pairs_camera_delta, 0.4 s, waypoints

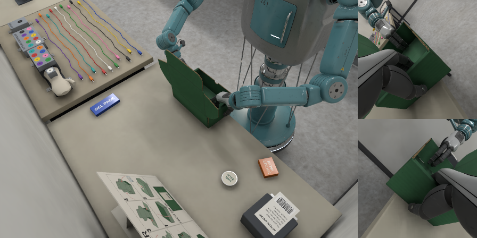R 38 -152 1199, 8 68 73, 61 55 -57, 6, tips 16 39 123, 21 59 123, 5 60 124. L 182 -28 1071, 0 60 80, 62 62 -47, 33, tips 16 -37 124, 21 -87 126, 4 -83 126. Base. Camera 1700, -8 -58 -81

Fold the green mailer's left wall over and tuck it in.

R: position x=+2 y=+5 z=+8 rotation rx=+0.6 ry=-0.3 rz=-0.1 grip=-6 thumb thumb_x=+1 thumb_y=+9 thumb_z=-3 index index_x=+0 index_y=-4 index_z=-1 middle middle_x=+0 middle_y=-2 middle_z=-1 | L: position x=-1 y=+0 z=-1 rotation rx=+1.8 ry=-1.1 rz=+0.6 grip=-28 thumb thumb_x=+3 thumb_y=-28 thumb_z=-12 index index_x=+0 index_y=+20 index_z=-2 middle middle_x=+0 middle_y=+15 middle_z=-3 | base forward=+0 left=+0 turn_left=+0.0
